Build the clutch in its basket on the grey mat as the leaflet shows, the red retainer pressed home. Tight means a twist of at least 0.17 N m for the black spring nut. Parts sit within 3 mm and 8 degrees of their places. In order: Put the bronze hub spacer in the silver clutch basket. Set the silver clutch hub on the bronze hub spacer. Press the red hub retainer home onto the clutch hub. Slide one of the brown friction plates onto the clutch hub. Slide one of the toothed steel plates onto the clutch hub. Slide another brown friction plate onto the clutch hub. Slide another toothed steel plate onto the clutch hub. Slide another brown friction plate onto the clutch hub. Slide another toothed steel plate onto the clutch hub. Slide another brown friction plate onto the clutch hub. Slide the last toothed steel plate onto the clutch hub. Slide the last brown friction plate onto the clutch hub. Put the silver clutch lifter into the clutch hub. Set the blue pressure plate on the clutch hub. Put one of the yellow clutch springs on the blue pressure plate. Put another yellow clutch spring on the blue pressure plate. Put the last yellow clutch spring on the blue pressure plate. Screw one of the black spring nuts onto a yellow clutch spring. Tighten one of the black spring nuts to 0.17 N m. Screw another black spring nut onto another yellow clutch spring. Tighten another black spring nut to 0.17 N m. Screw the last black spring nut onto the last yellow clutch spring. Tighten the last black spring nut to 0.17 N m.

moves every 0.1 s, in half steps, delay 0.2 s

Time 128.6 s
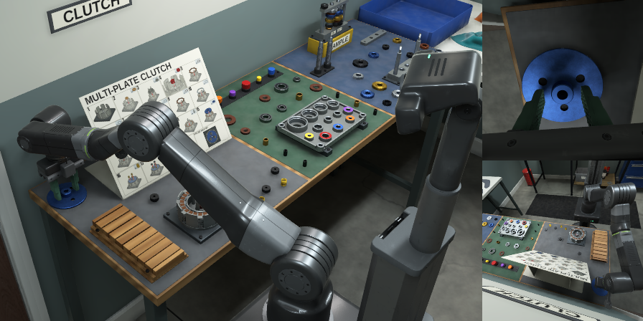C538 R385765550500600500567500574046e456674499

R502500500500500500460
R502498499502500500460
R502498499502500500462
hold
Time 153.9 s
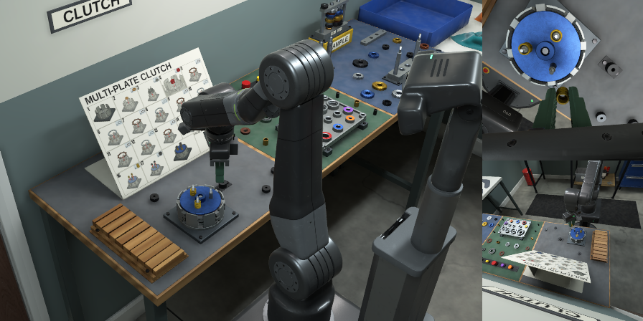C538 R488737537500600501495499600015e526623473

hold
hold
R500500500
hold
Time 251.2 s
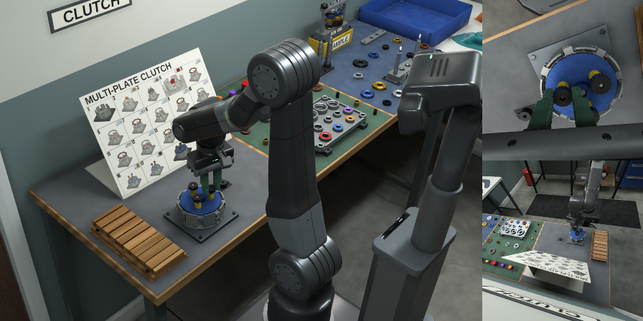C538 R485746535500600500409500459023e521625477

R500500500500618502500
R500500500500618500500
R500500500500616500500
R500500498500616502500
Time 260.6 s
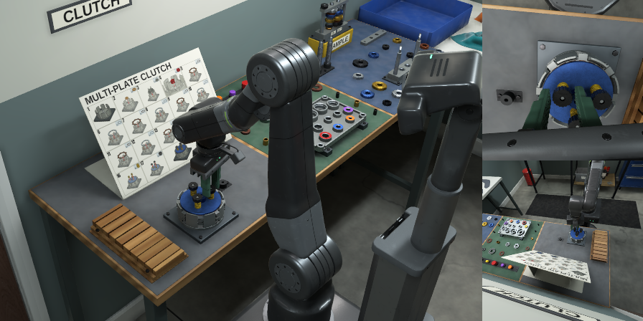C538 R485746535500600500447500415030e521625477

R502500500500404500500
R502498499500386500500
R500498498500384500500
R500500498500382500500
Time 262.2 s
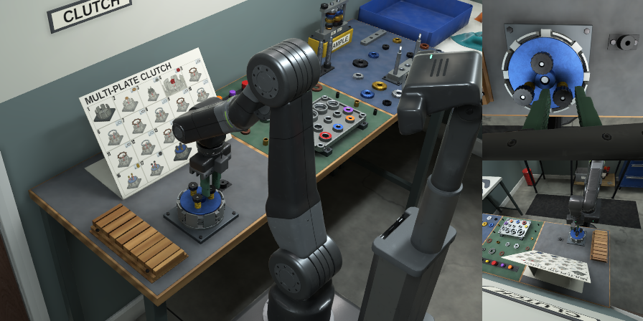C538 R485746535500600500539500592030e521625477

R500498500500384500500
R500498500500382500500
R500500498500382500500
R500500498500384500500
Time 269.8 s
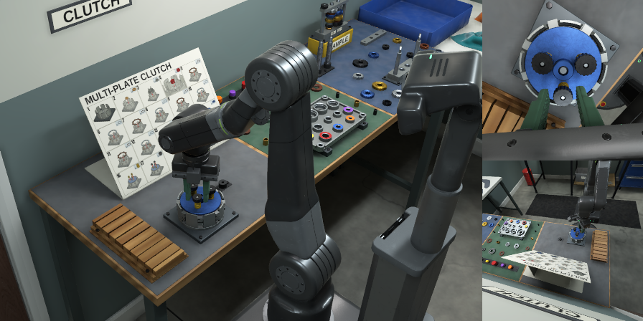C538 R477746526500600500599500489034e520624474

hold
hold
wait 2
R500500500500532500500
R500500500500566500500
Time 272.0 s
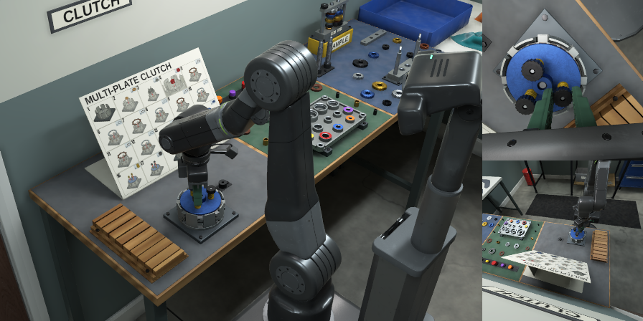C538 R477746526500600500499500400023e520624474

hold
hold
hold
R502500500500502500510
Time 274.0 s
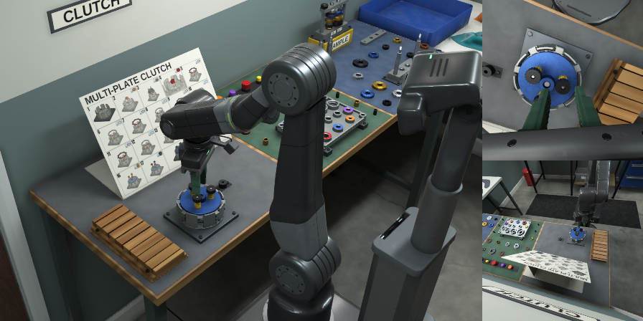C538 R480731525500600500472500404045e531622466

R552448482500500500540
R539468485500500500539
R520486493
hold
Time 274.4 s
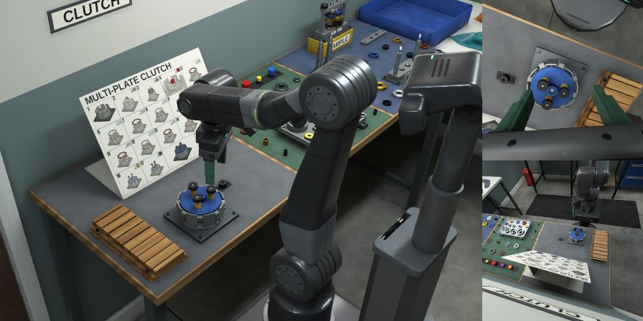C538 R491719521499600500472500404096e544622456

R500500500499500498500
hold
hold
hold
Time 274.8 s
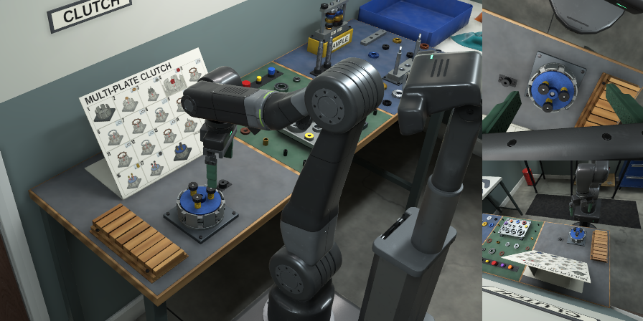C538 R492718521500600500472500404109e545622455

hold
hold
hold
hold
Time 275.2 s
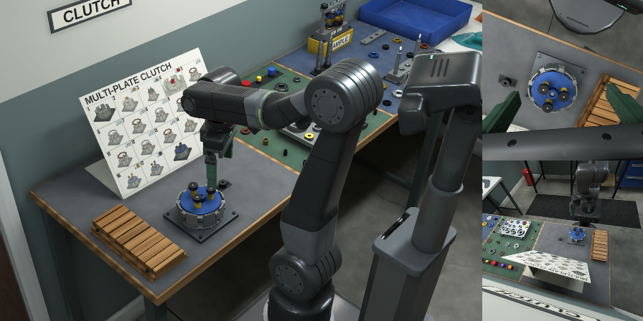C538 R492718521500600500472500404109e545622455

hold
hold
hold
hold
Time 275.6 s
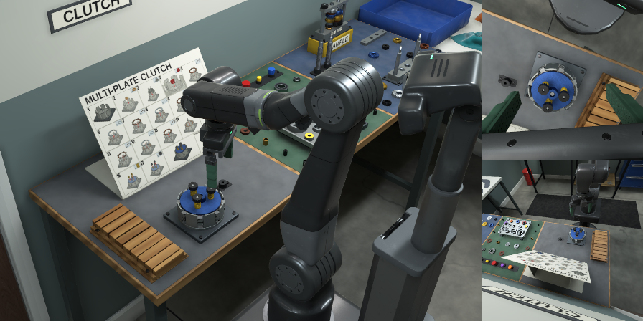C538 R492718521500600500472500404109e545622455

done
